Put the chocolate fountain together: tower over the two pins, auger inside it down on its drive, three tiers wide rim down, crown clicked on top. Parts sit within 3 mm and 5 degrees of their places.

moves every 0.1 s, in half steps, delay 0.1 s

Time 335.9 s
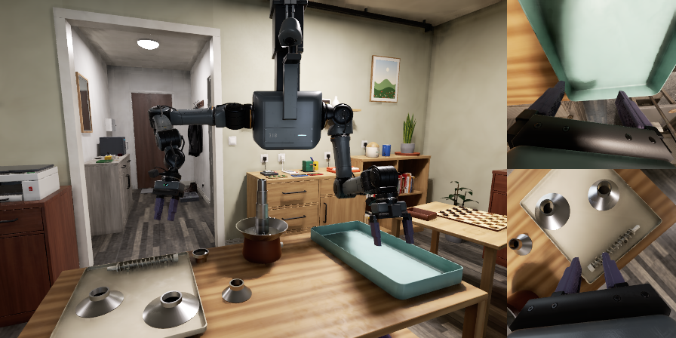C509 R418580466488592462405500530040e393487553 L611592449506595470600495505094e607568552

R429544485513548495500
R431544485512550493500
R431544485512550491500e513522448
R431546486512548491500e515518448
R433544484509548490500
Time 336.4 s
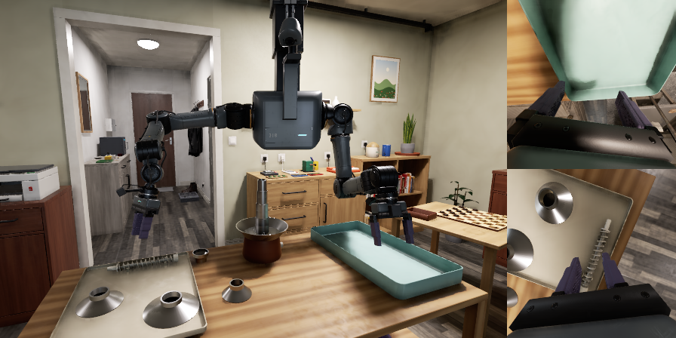C509 R400591462482596480426501567040e396493542 L611592449506595470600495505094e607568552

R435548485509550490500
R436548487507548491500
R440546487505540490500
R445544488504530492500
R458532490503518497500
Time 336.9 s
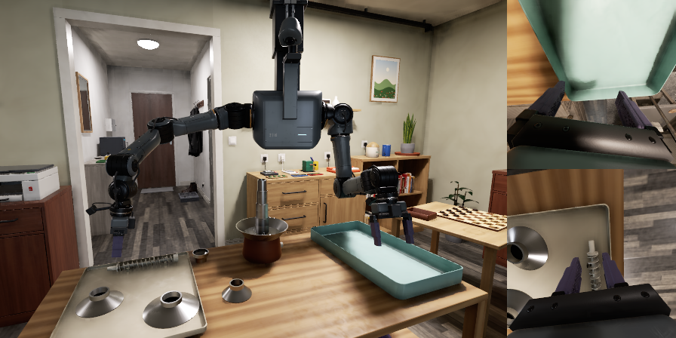C509 R383604458487599494461500592040e402501528 L611592449506595470600495505094e607568552

R475520494500506500500
R487510498
hold
L500500500
hold
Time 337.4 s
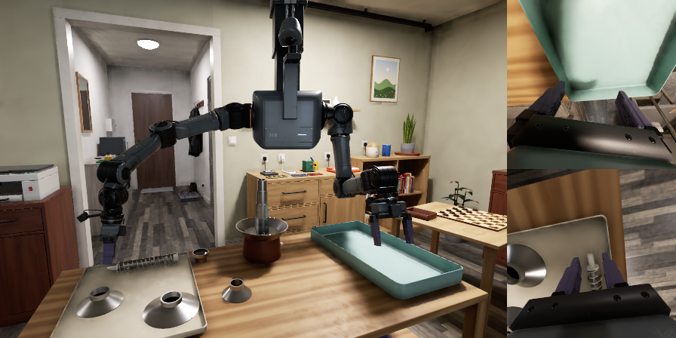C509 R378608457487599495466500594040e407505522 L611592449506595470600495505094e607568552

hold
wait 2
R499520496
R500540494
R502546495
R499538498
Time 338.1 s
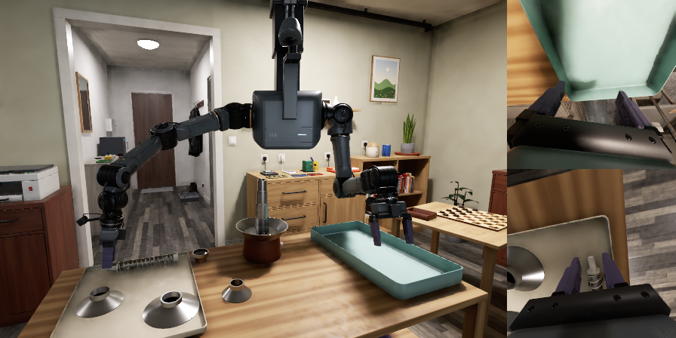C509 R378613456487599495466500594040e409508520 L611592449506595470600495505094e607568552

R497522499
R497506499
hold
hold
R501500502500500500460
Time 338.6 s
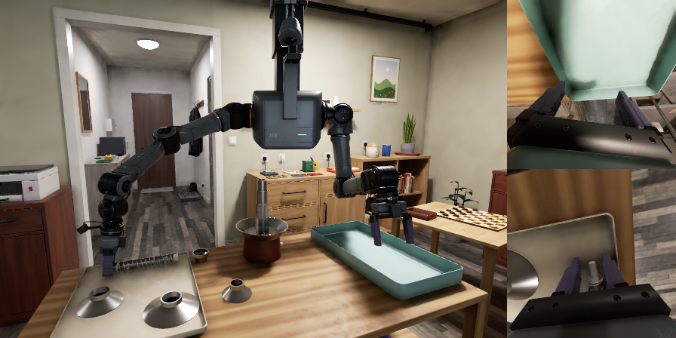C509 R377618455487599495466500594040e412511517 L611592449506595470600495505094e607568552

hold
hold
hold
hold
hold
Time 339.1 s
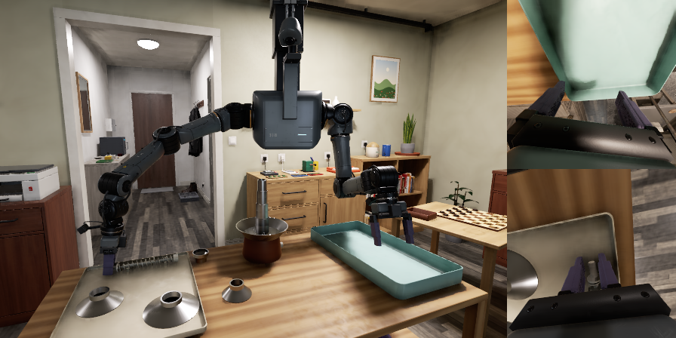C509 R378618456487599495466500594013e411511517 L611592449506595470600495505094e607568552

hold
hold
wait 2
R500480500
R499456498
R497430499501496502500
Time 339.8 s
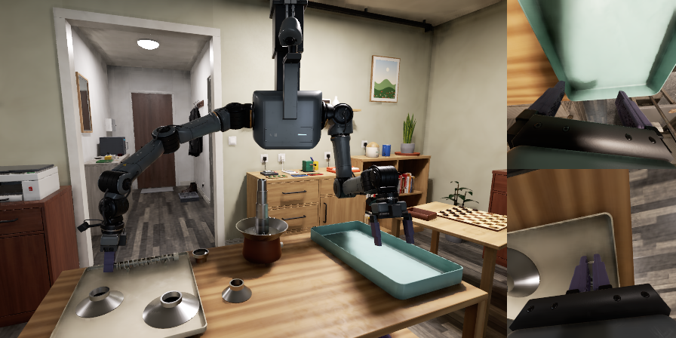C509 R378615456487599495466500594011e410510518 L612592449506595470600495505094e607568552

R499412498499490504500
R504408501493474511500
R511412500490460519500
R522414503488454521500
R532416501486454520500
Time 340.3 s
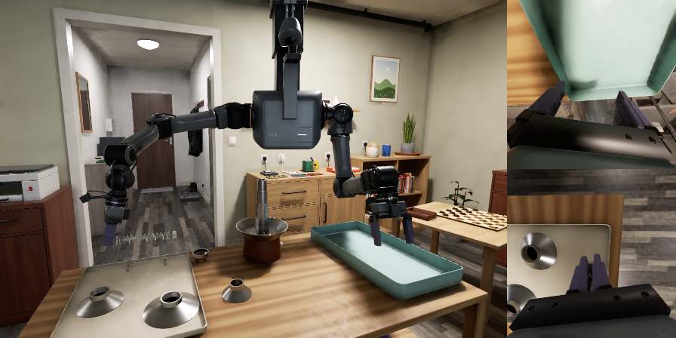C509 R379591455478596485445500583011e400497532 L611592449506595470600495505094e606568552

R539420501483454517500
R544422503482452515500
R548424504480452516500
R554428504478454514500
R560430506478454510500
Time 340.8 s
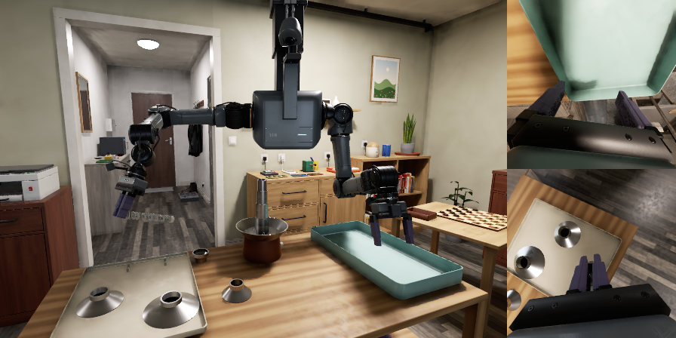C509 R393567457475585454411500547011e393484558 L611592449506595470600495505094e606568552

R562430507477452508500e499474581
R564432507474452505500
R568434507474452503500
R569436509475452502500
R572436510474452499500
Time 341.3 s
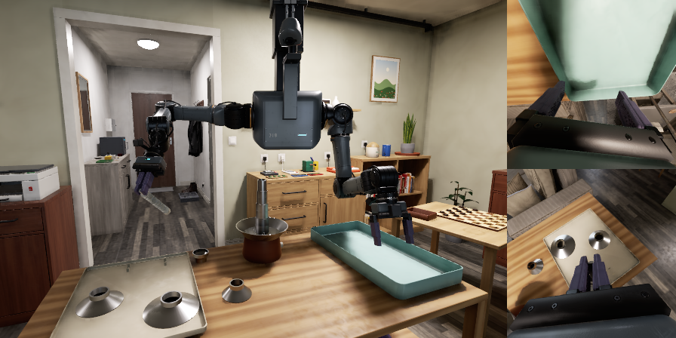C509 R409550459495572431400500507011e394478575 L611592449506595470600495505094e606568552

R574436512473452497500e515490558
R575438513475452494500e514498546
R578438515476452492500e512498538
R578440516475452490500e509500531
R578440517476452487500
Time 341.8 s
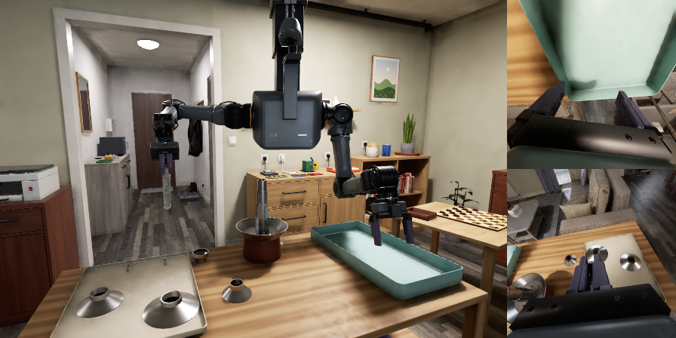C509 R432530464536551421409500459011e398475591 L611592449506595470600495505094e606567552

R580440520478450487500
R578440521479450484500
R578442521481452481500
R578444523482452481500
R579444525486452478500e488520466
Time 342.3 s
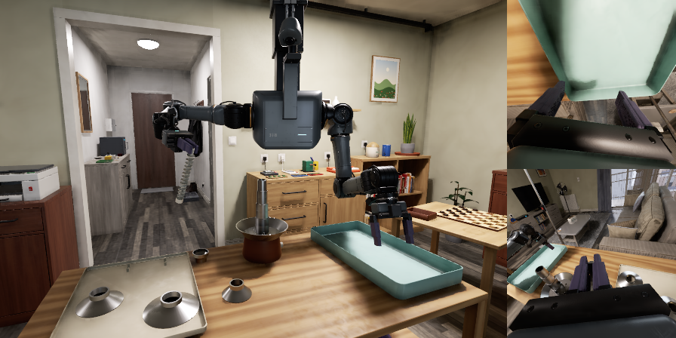C509 R452515469571530436433500425011e398476591 L611592449506595470600495505094e607568552

R580444527487452477500e486526460
R580446527487452477500e485518446
R579446529489452476500e485518440
R577448530491452476500
R577454530495452474500
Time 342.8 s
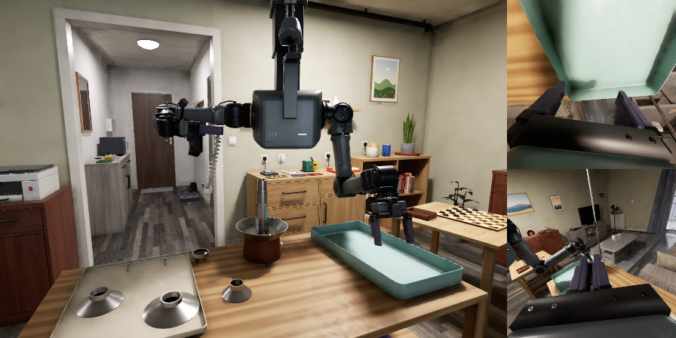C509 R474500477596506474474500404011e394481579 L611592449506595470600495505094e607567552

R579456531498454475500
R583458530499462479500
R585464529500472483500
R586474526501484491500
R583486523
